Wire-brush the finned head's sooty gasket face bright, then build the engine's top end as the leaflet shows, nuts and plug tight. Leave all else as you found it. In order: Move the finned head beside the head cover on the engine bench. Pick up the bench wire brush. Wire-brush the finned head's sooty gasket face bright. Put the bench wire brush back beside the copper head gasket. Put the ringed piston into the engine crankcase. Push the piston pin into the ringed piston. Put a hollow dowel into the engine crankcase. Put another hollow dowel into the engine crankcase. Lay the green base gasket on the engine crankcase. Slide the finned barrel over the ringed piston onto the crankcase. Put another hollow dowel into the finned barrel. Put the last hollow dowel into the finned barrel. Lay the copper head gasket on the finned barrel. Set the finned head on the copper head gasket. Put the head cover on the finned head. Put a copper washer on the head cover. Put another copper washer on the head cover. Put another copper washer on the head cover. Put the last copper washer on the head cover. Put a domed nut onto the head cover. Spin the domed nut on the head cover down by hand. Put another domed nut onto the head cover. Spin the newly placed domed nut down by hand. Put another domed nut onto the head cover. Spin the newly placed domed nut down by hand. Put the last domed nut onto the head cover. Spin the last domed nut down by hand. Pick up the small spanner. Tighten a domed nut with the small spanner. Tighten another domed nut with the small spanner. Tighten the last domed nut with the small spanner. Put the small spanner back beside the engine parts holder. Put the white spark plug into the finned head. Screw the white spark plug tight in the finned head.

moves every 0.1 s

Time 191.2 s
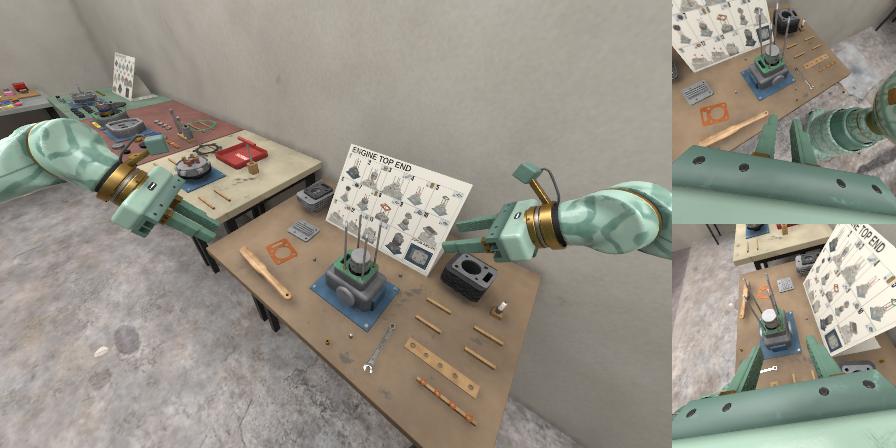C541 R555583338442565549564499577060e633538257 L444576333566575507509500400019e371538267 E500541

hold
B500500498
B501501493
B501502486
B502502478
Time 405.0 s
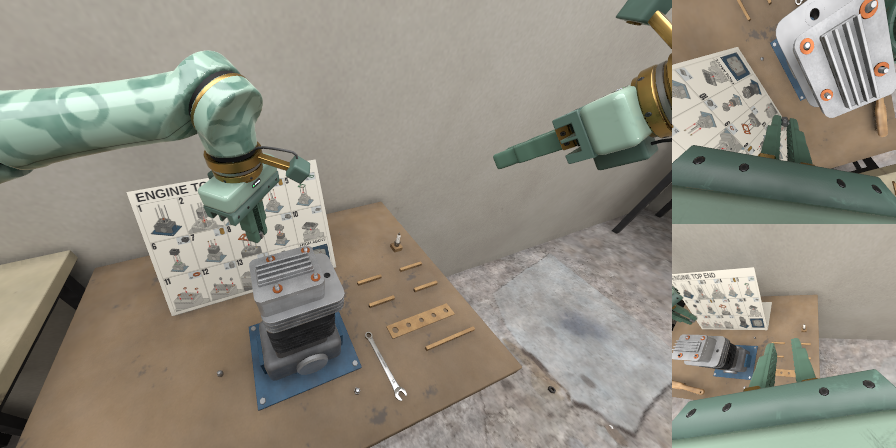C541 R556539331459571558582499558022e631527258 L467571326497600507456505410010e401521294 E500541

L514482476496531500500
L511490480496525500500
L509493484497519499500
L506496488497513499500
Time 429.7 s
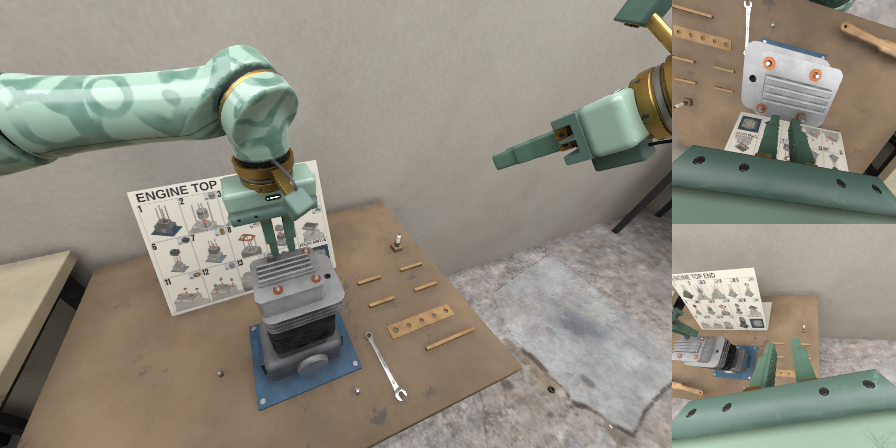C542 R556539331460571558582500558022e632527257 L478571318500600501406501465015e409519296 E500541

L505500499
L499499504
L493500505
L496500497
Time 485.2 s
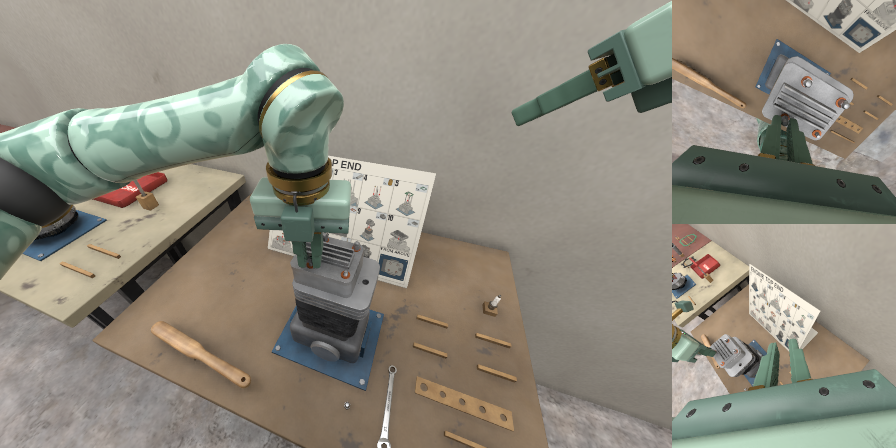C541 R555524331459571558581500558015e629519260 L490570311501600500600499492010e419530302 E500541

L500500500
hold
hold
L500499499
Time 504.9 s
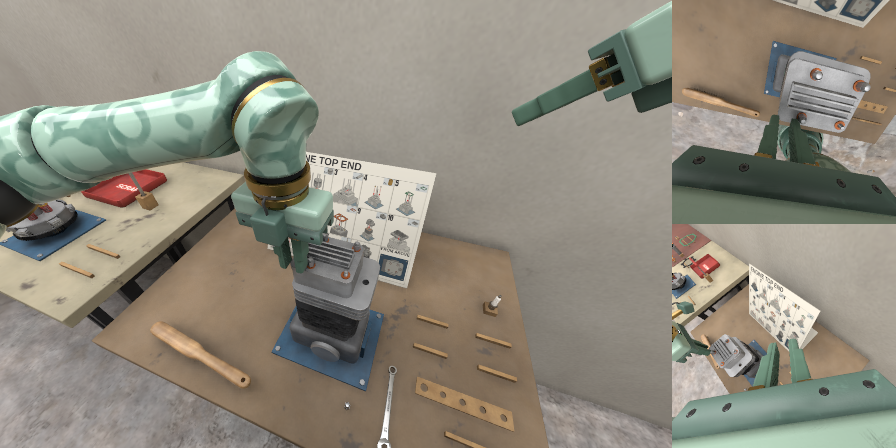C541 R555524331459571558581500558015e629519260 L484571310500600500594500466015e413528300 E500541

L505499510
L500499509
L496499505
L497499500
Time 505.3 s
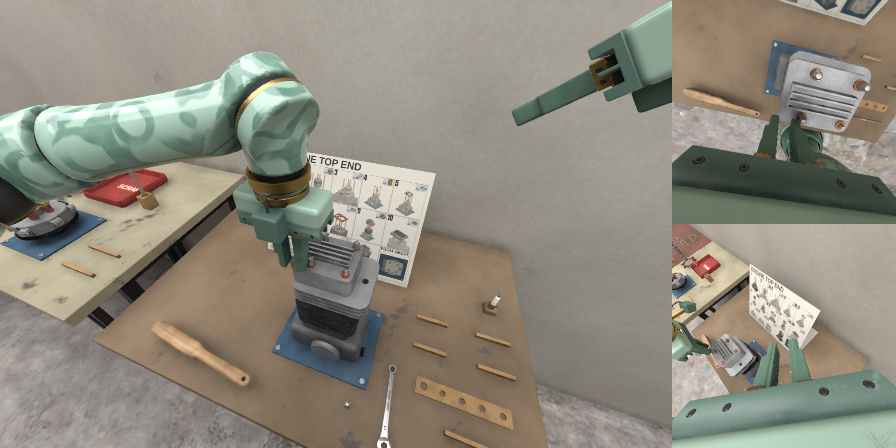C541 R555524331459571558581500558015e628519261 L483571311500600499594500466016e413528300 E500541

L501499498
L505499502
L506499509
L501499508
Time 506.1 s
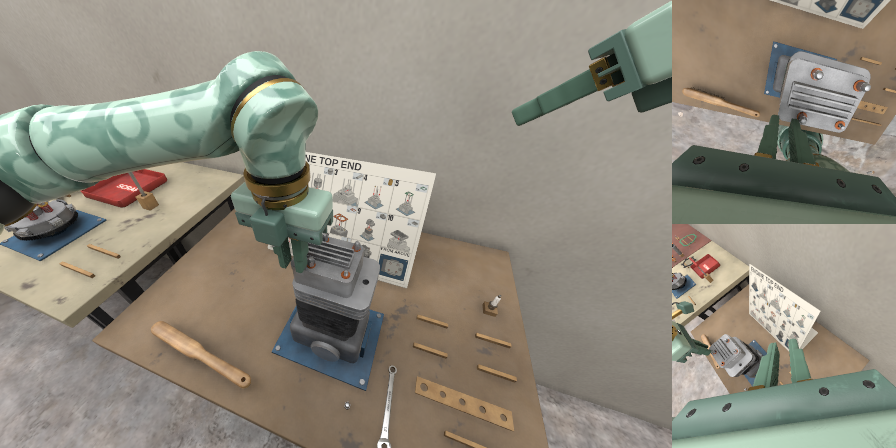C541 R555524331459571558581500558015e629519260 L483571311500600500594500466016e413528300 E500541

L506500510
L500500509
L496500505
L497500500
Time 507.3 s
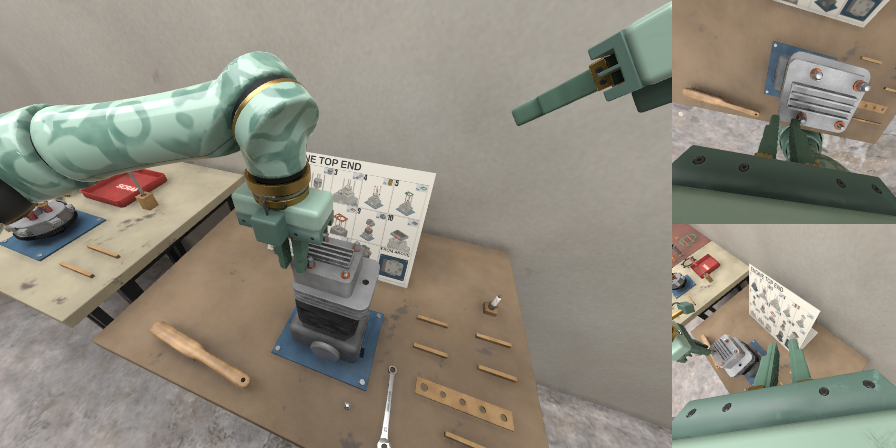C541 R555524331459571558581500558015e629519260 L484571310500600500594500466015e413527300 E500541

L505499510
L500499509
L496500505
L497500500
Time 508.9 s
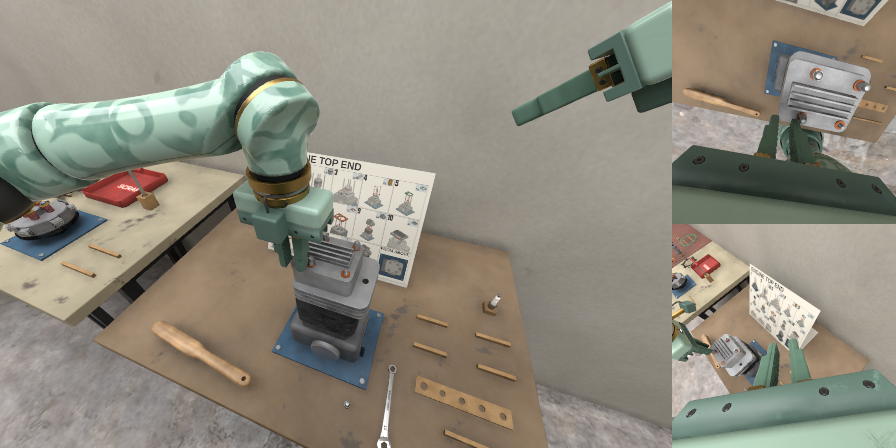C541 R555524331459571558581500558015e628519261 L483571311500600499594500466016e413527300 E500541

L500500496
L502500495
hold
hold
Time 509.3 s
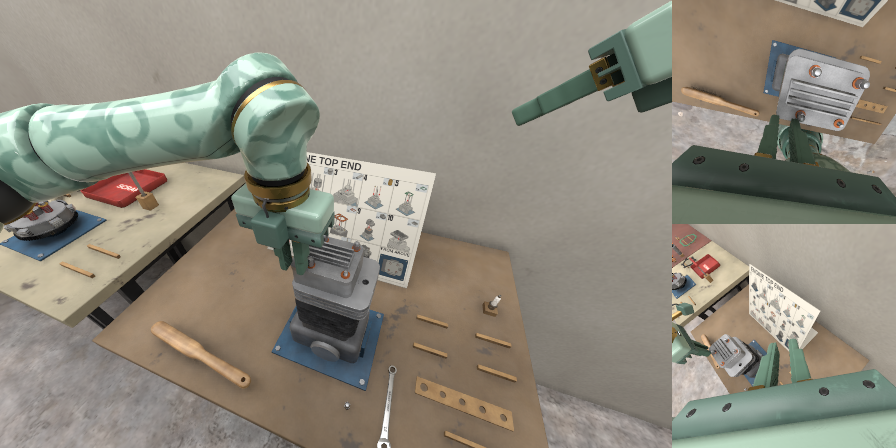C541 R555524331459571558581500558015e629519260 L484571310500600500594500466016e413527300 E500541

hold
L499491498e500499500
L499486494500501500504
L502498480500508500500
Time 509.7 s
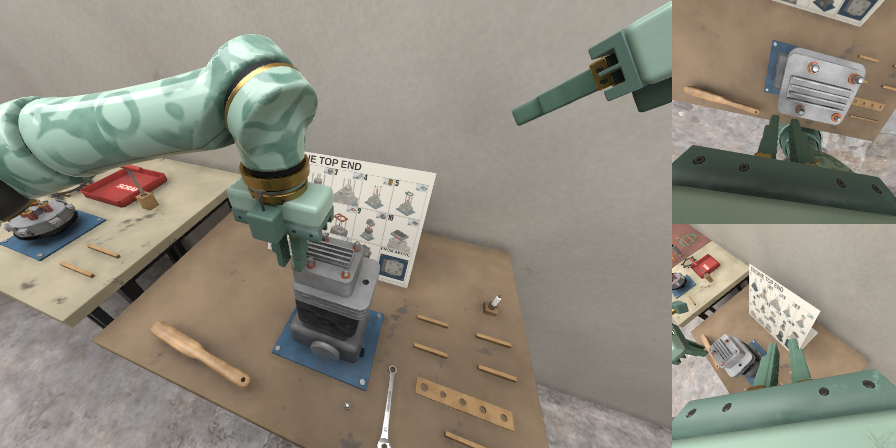C541 R555524331459571558581500558015e629519260 L484568308500600501594500465020e413526300 E500541

L506516467500515501511
L511532461501517502500
L517542460501517502500
L524545461500516503500
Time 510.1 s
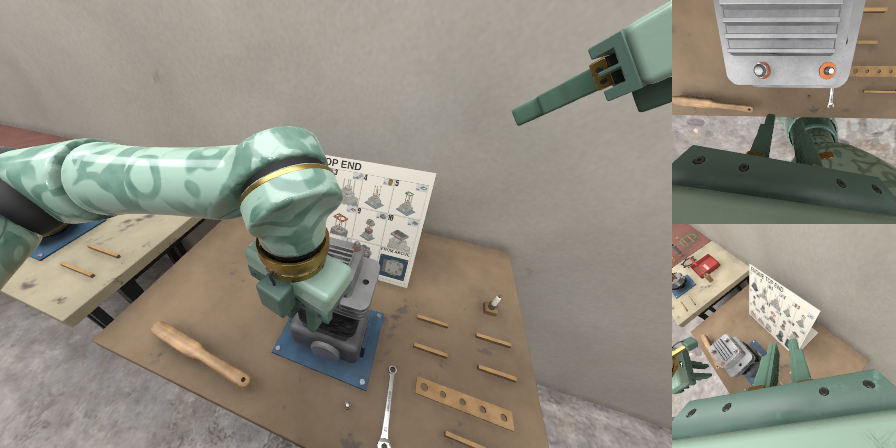C541 R555524331459571558581500558015e629519260 L489582292498600502582503443027e418533302 E500541

L528545463500515503500
L531546467501514503500
L530549471501514503503
L526553479500515501500
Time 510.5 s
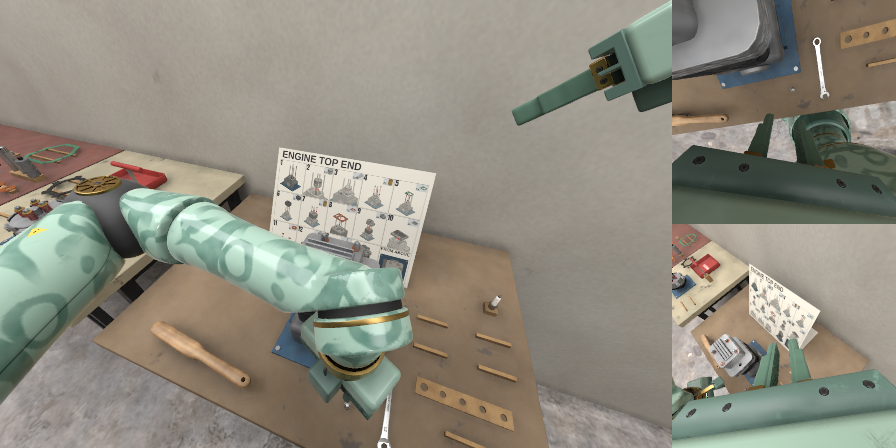C541 R555524331459571558581500558015e628519260 L502603279493600504568507427030e436543305 E500541

L520557487499516500500e523536495
L509553498498516498500
L501547505498514497500
L496536509498511497500
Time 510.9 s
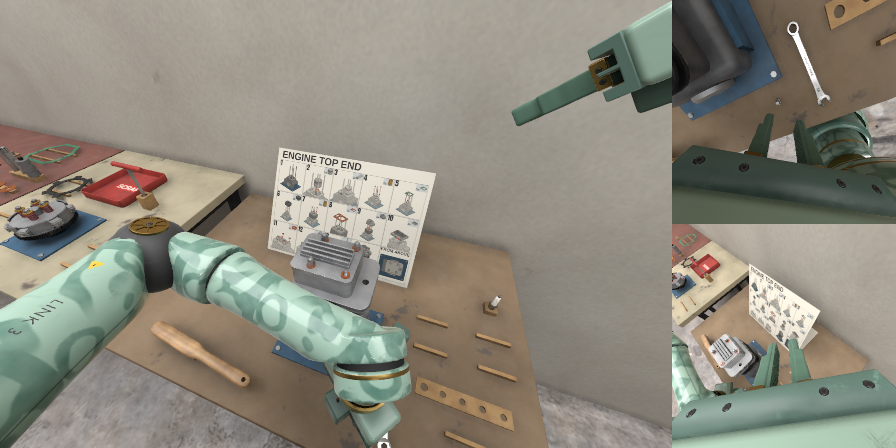C541 R555524331459571558581500558015e629519260 L506624278496600502551504414030e441556303 E500541

L494528509498508497500
L494519508499506497500
L494513506499504498500
L496507504500503499500
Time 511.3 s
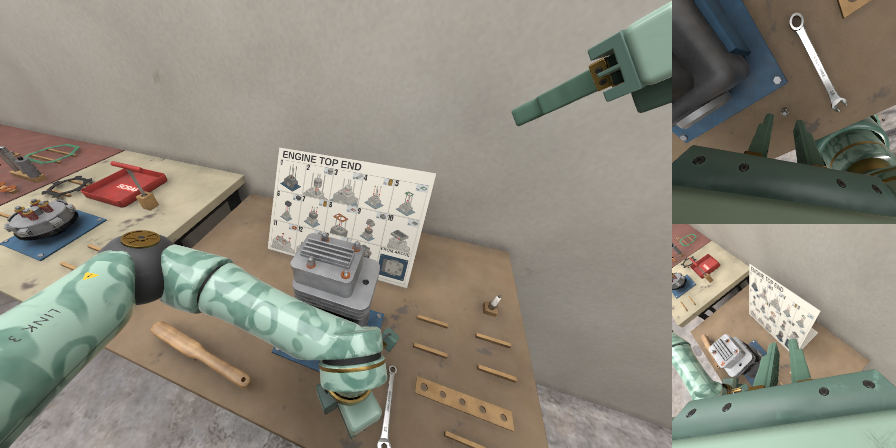C541 R555524331459571558581500558015e629519260 L504631281499600500544500410030e436561302 E500541

L498504502
L500502501500501499500
L500501501
L499500500
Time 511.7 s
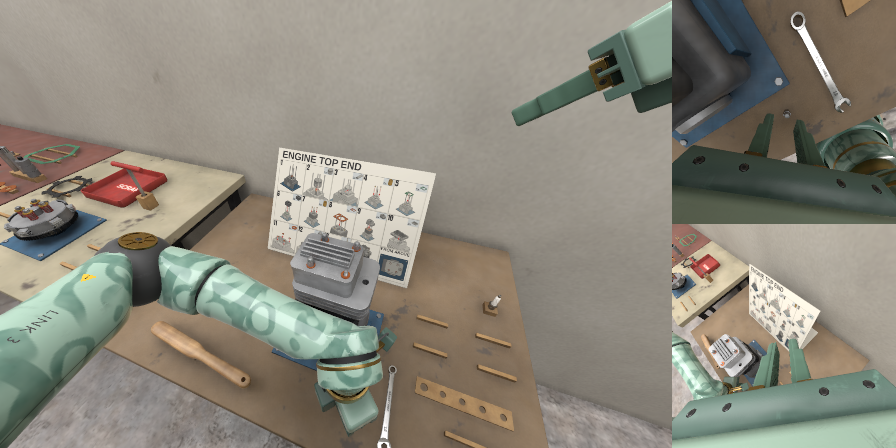C541 R555524331459571558581500558015e629519260 L503633282501600500542500409030e435561302 E500541

hold
hold
L500500500
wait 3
L500501499500499500500
L500503499500498500500
L501504499500497501500
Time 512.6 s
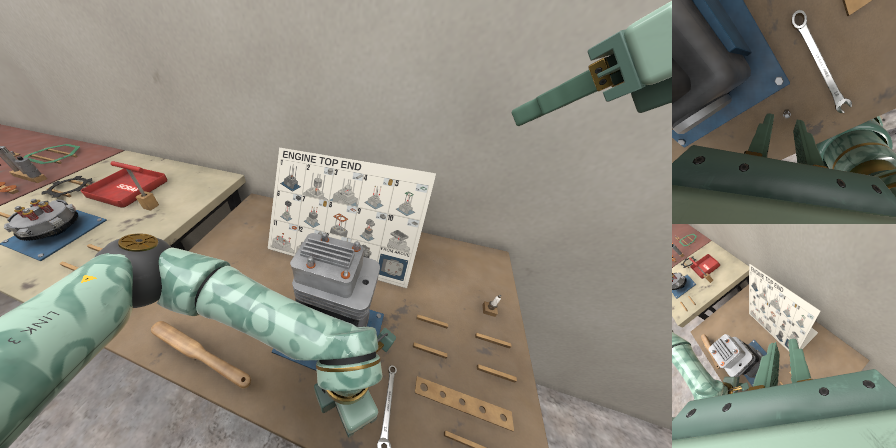C541 R555524331459571558581500558015e629519260 L503633281500600500544500410030e435562301 E500541

L501505499500497501500
L501505499500497500500
L501505498500497500500
L500505498
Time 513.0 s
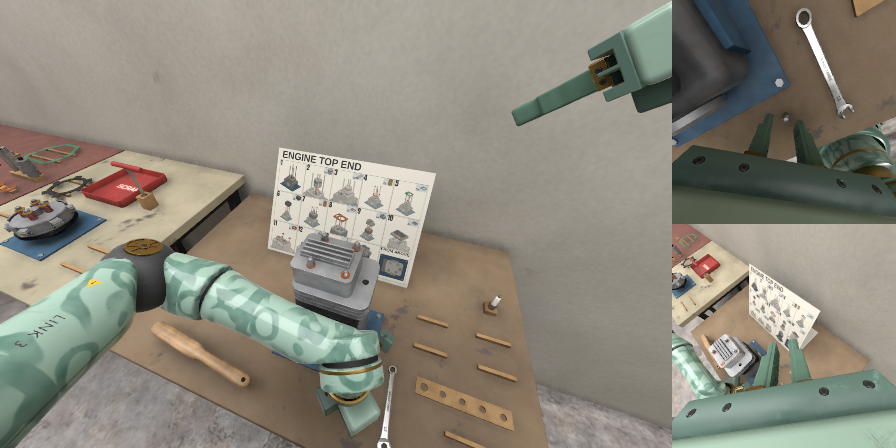C541 R555524331459571558581500558015e629519260 L503635281500600500548500412030e436564301 E500541

L500505499500499500500
L500504500
L500504500
L500504500
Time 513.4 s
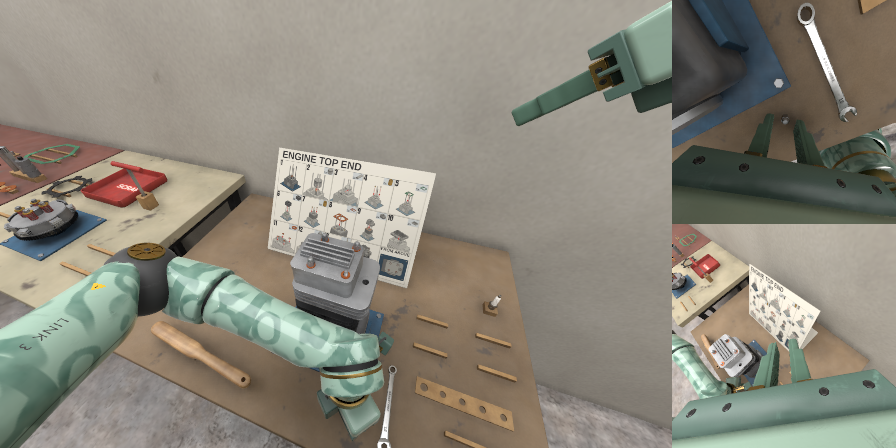C541 R555524331459571558581500558015e629519260 L503638281500600500549500413030e436565300 E500541

L500503500
L500503499
L500503499
L500500500
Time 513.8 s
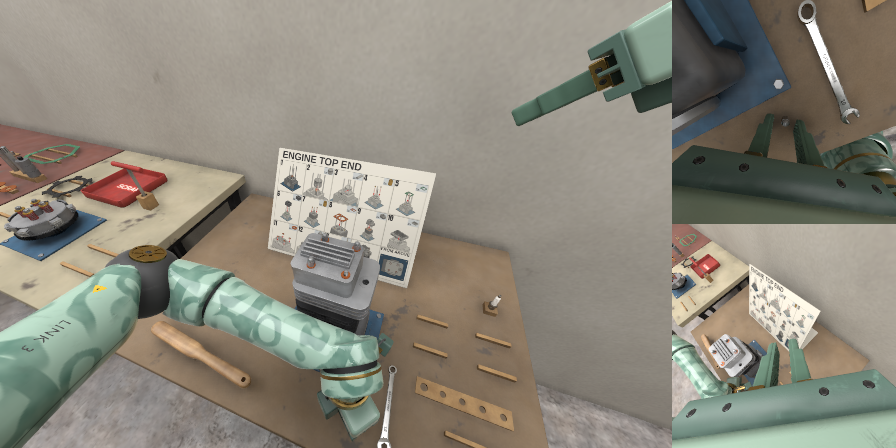C541 R555524331459571558581500558015e629519260 L504639281500600500549500413029e436566300 E500541

hold
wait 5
L500499499
L500498499500500500471
hold
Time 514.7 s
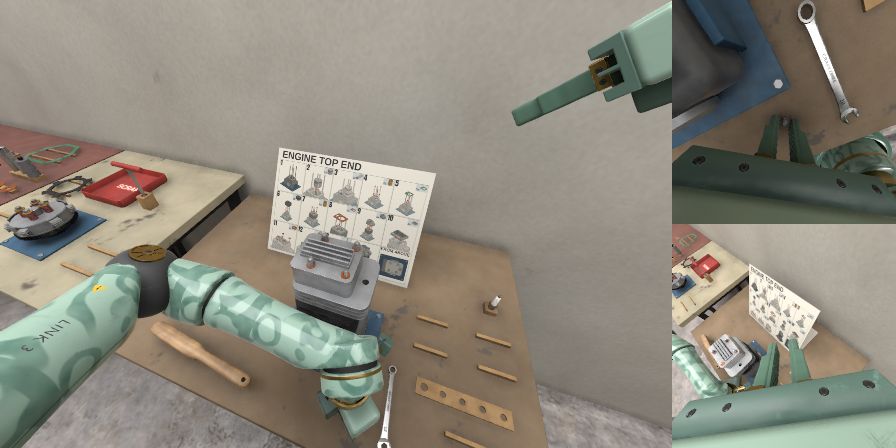C541 R555524331459571558581500558015e629519260 L504638281500600500549500413010e436566300 E500541

L500499500
hold
hold
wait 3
L500493499
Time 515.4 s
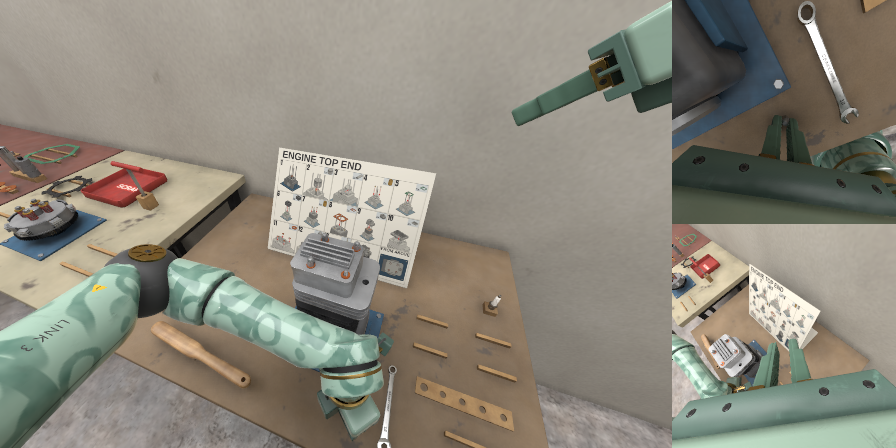C541 R555524331459571558581500558015e629519260 L504638281500600500549500413010e436566300 E500541

L501485498
L504477491498501503500
L509472482495502507500
L517467470493500511500
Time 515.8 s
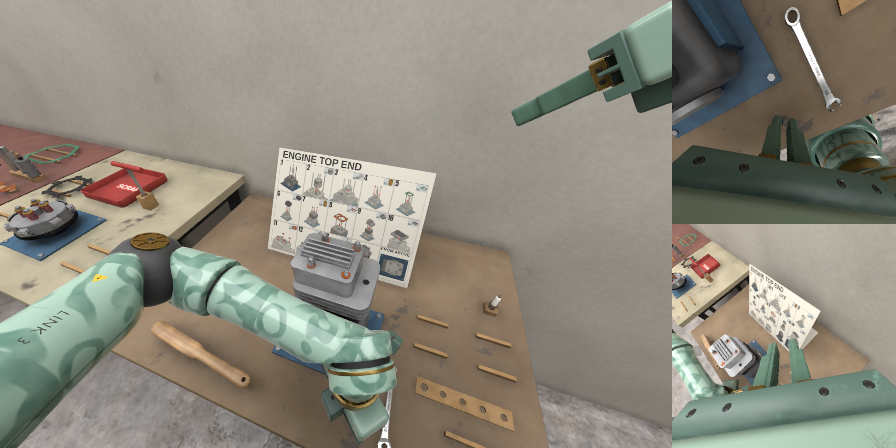C541 R555524331459571558581500558015e629519260 L505631279497600498548499412010e440561302 E500541

L523463463492495513500
L520453474496484510500
L512446492502473505500
L501443512506467500500
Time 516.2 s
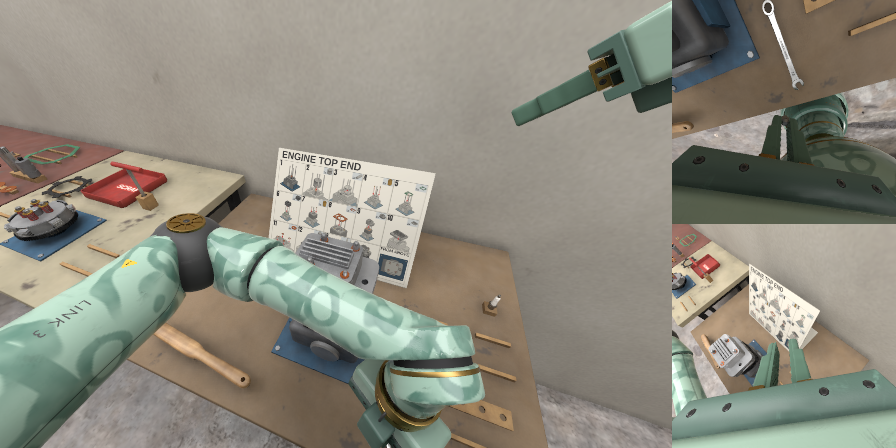C541 R555524331459571558581500558015e628519260 L513611268484598489565502424010e455553302 E500541

L495445525508466496500e479477507
L491448535509468495500e471477507
L489451540508471495500
L488453543507475495500
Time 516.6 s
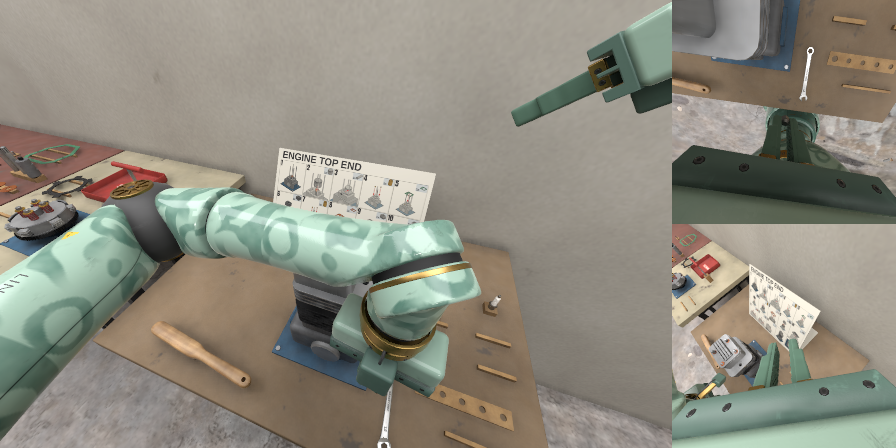C541 R555525331459571558581500558015e629519260 L510589281494600495592504461010e445543305 E500541

L487456543505479496500
L488461540503483497500
L490467535503488498500
L492475528502492499500
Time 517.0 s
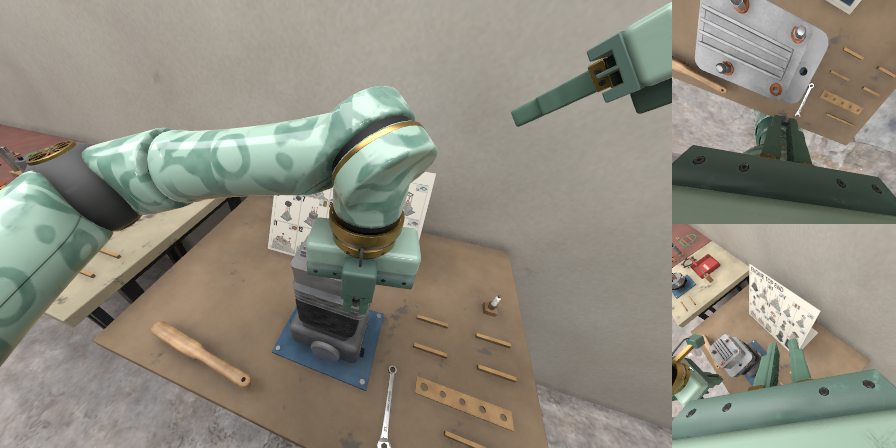C541 R555525331459571558581500558015e629519260 L505573297499600499599501485010e435532305 E500541

L493481522501495499500
L495487516501496499500
L496490510
L498494506500499500500
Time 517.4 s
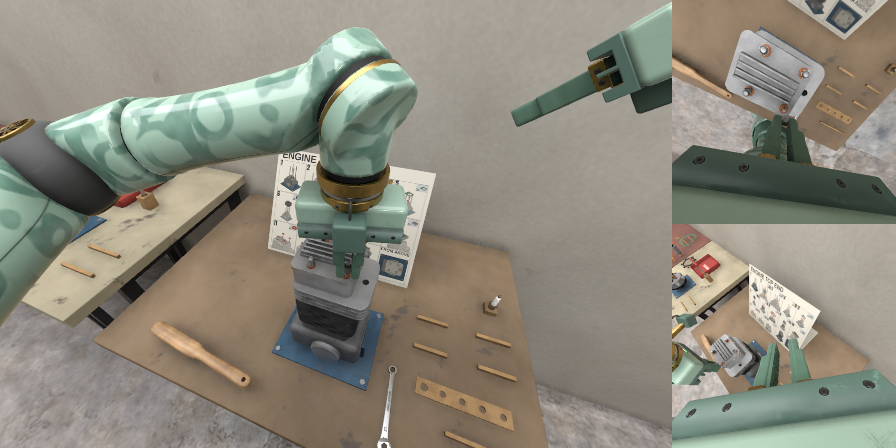C541 R555525331459571558581500558015e629519260 L503566304500600500600500491010e432527304 E500541

L499496504500499500500
L499498502
hold
hold
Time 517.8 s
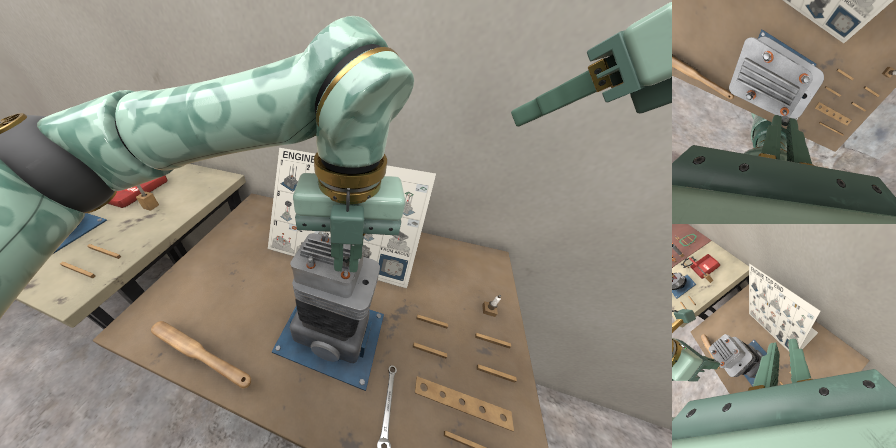C541 R555525331459571558581500558015e629519260 L503565306500600500600500492010e432526304 E500541

L500499500
hold
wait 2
L500501499
L500503499
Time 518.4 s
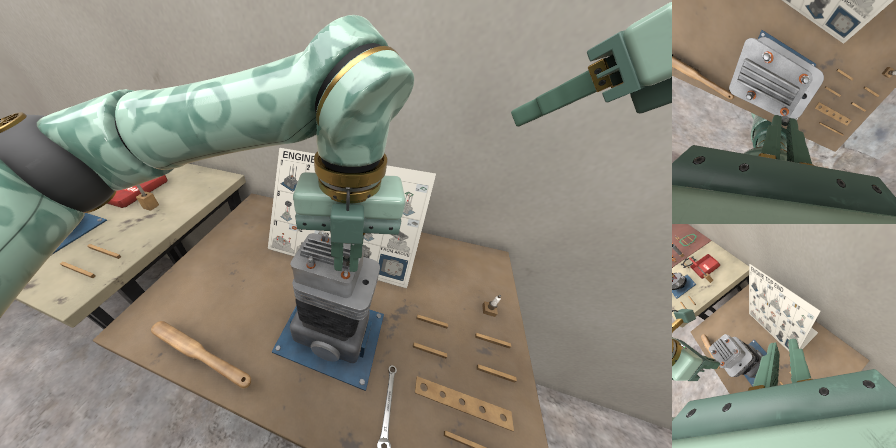C541 R555525331459571558581500558015e629519260 L503566306500600500600500492010e432526304 E500541

L500504500
L499504500
L499504500
L500504500
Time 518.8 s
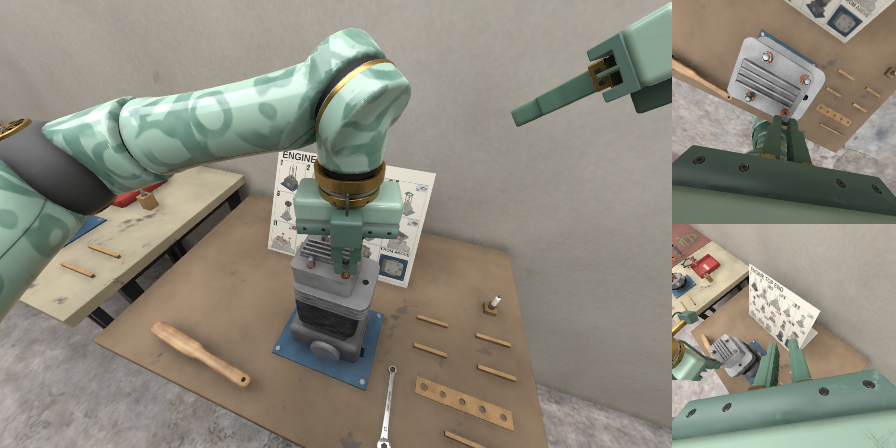C541 R555525331459571558581500558015e629519260 L503567306500600500600500492010e431528304 E500541

L500504500
L500503499
L500503499
L500503500
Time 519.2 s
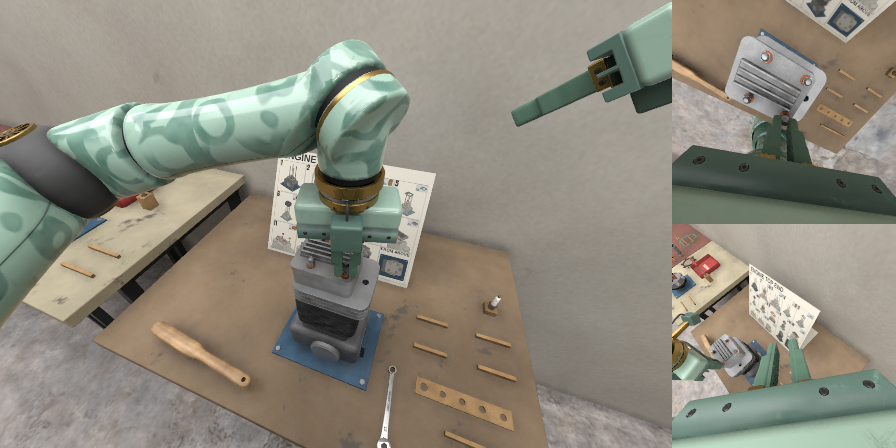C541 R555525331459571558581500558015e629519260 L503569306500600500600500492010e431529304 E500541

L500503500
L500502500
L500502499
L499502499
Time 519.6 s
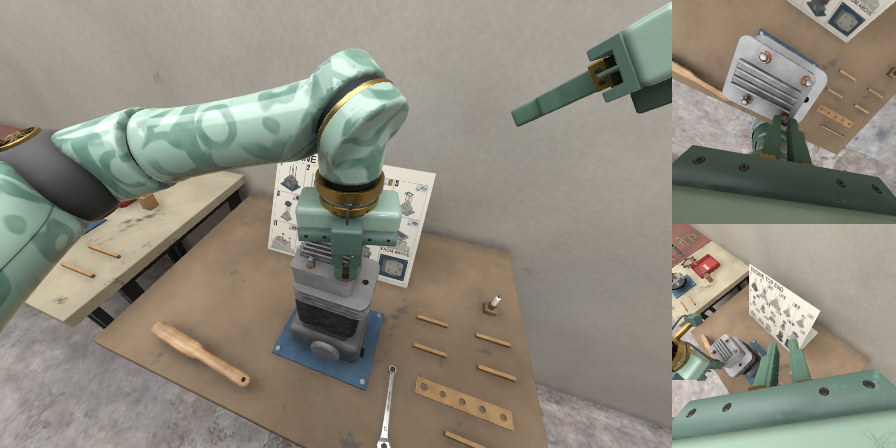C541 R555525331459571558581500558015e629519260 L503570306500600500600500492010e431530305 E500541

L499503500
L499504500
L500500500
hold
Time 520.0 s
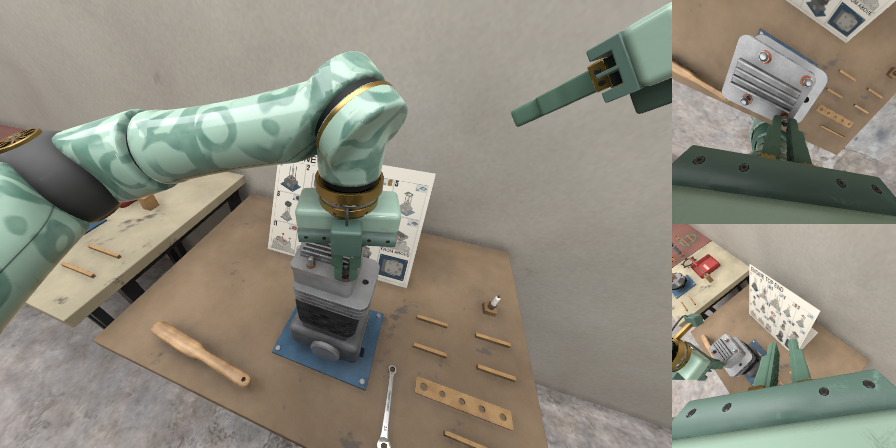C541 R555525331459571558581500558015e629519260 L503570306500600500600500492010e431530305 E500541

hold
hold
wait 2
L499500500500502500500
L499500500500508500500
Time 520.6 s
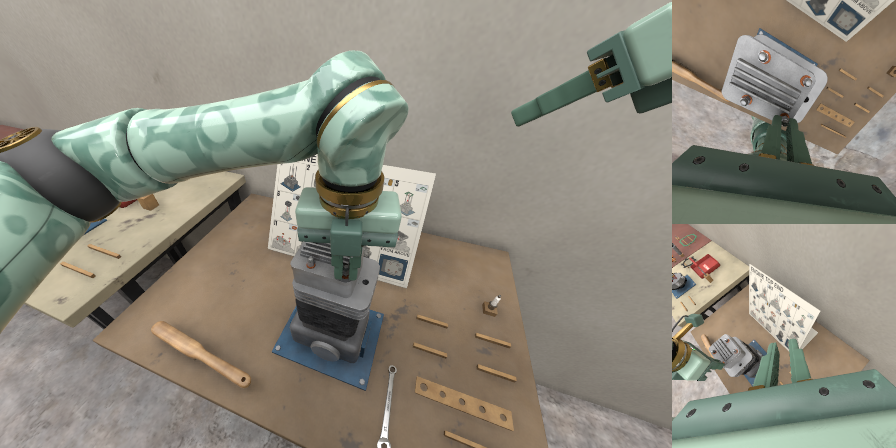C541 R555525331459571558581500558015e629519260 L503570306500600500599500489010e431530305 E500541

L498501500500513500500
L498501500500515500500
L498502500500516501500
L498502500500516501500
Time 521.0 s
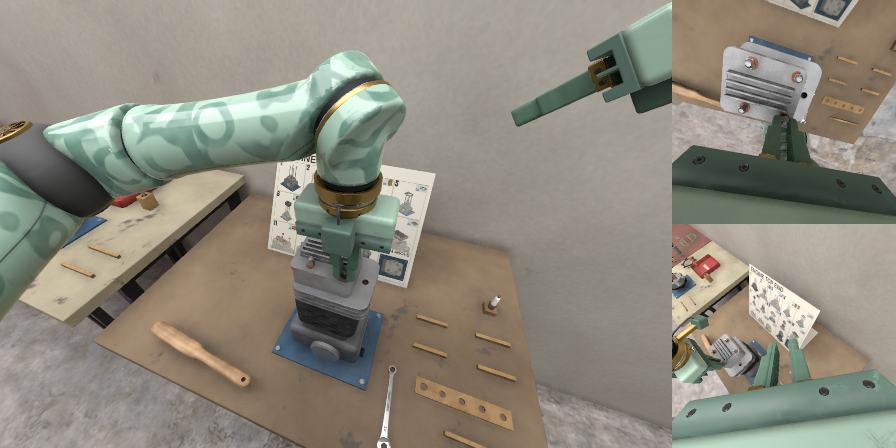C541 R555525331459571558581500558015e628519260 L502570306500600500596500471010e431528304 E500541

L498502500500516500500
L498502500500516500500
L498502500500516501500
L498502500500516501500
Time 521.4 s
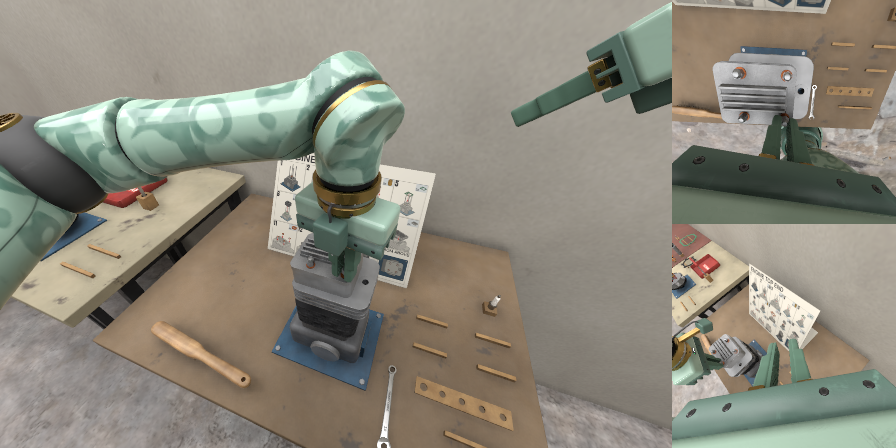C541 R555525331459571558581500558015e629519260 L502570306500600500585500447010e430526304 E500541

L498502500500514500500
L498502500500508500500
hold
hold
L498501500
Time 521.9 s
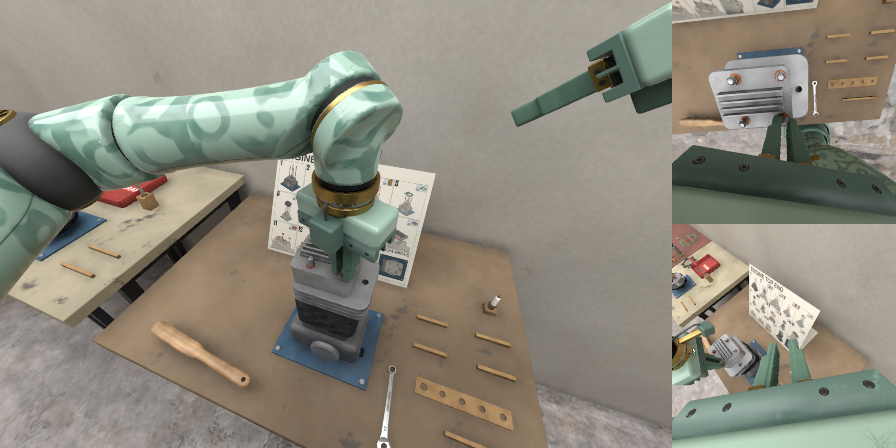C541 R555525331459571558581500558015e628519260 L502571306501600500579499439010e429525304 E500541

L498500500
L498499500
L499498500
L499497500
hold
L499499500
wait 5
L499499500500500500510
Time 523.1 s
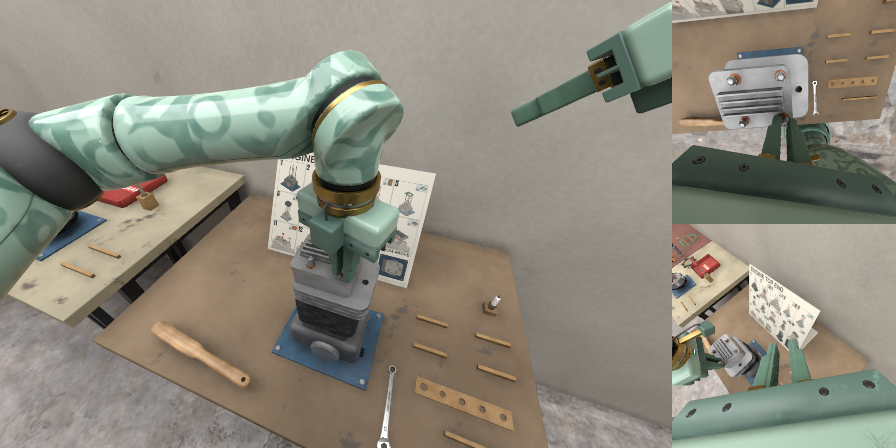C541 R555525331459571558581500558015e628519260 L502570306501600500579499439010e430525304 E500541

L498499500500500501506
hold
hold
hold
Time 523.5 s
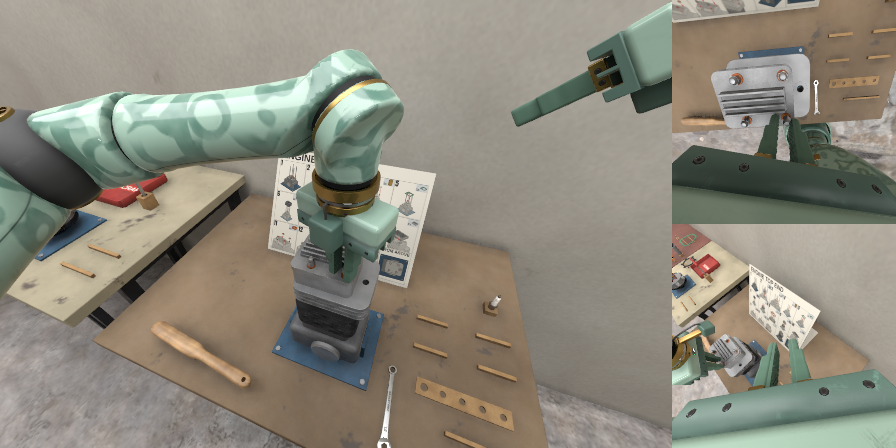C541 R555525331459571558581500558015e629519260 L502570306500600500579500439016e430525304 E500541

hold
L499500498
L497500492
L495500488501498500500
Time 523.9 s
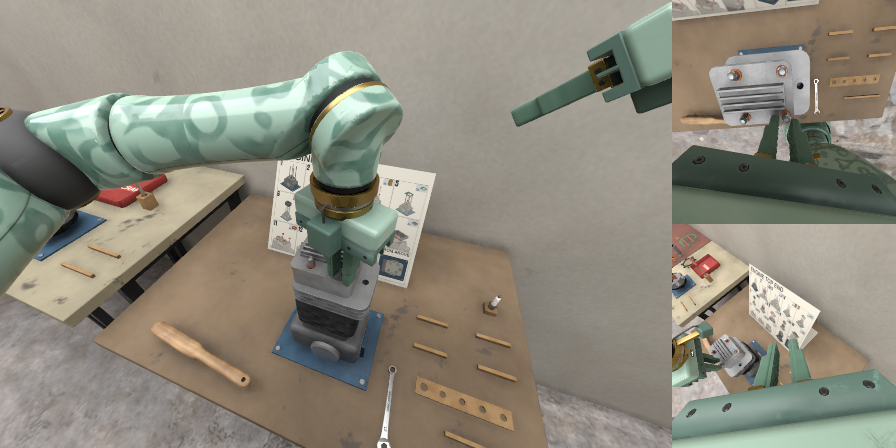C541 R555525331459571558581500558015e629519260 L501570304500600500579500439016e429525304 E500541

L494499492500493500500
L494499498500488500500
L494500501500486500500
L494500502500486500500
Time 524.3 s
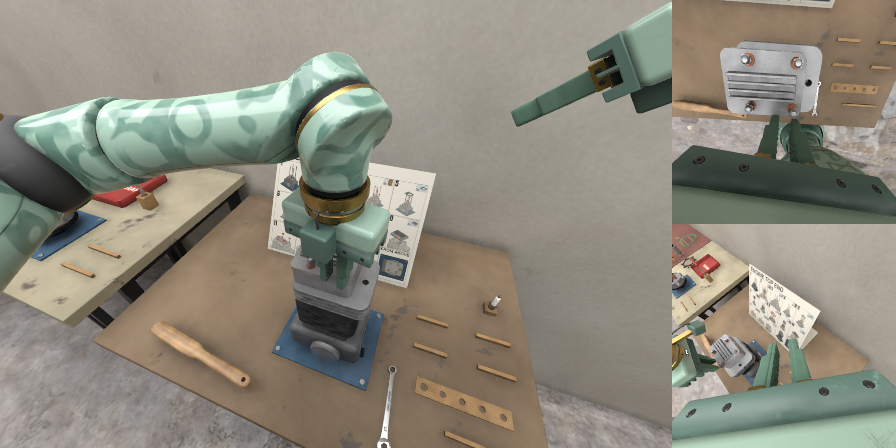C541 R555525331459571558581500558015e629519260 L498570304500600500588500453016e427526303 E500541

L494499502499486500500
L494499502499487500500
L497500502
L500500504501498500500
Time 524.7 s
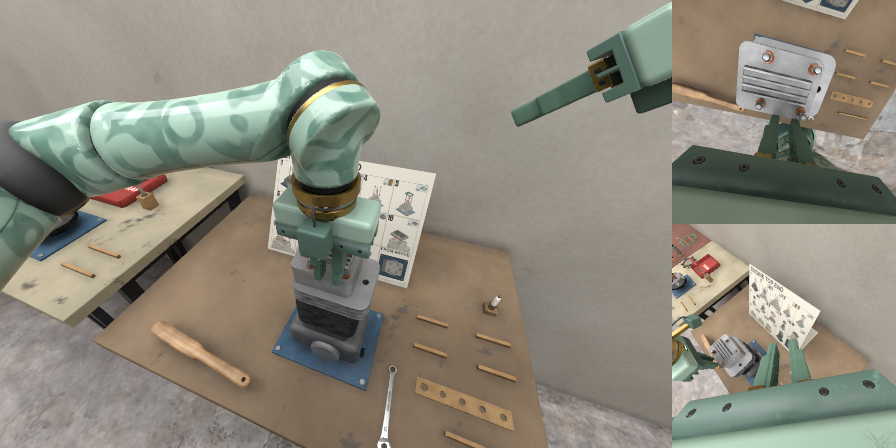C541 R555525331459571558581500558015e629519260 L497570305500600499594500466016e425527303 E500541

L504499510
L504499512500500500500
L499499509
L497499501
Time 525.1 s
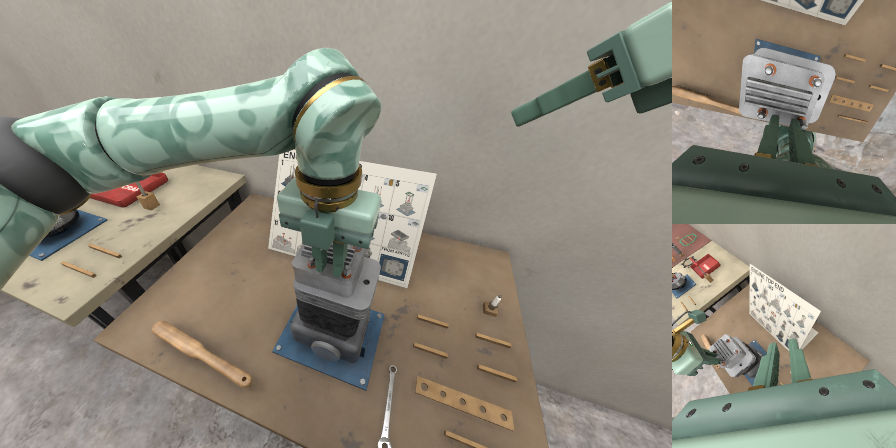C541 R555525331459571558581500558015e629519260 L497570308500600499594500466016e426526303 E500541

L498500491
L501499491
L505500502
L505500511
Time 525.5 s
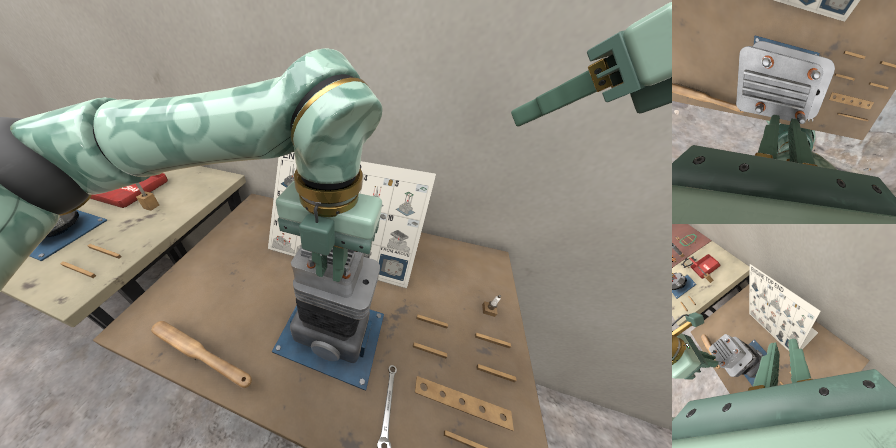C541 R555524331459571558581500558015e629519261 L497570307499600499594500466014e426527304 E500541

L499500508
L497500500
L498500491
L501499491
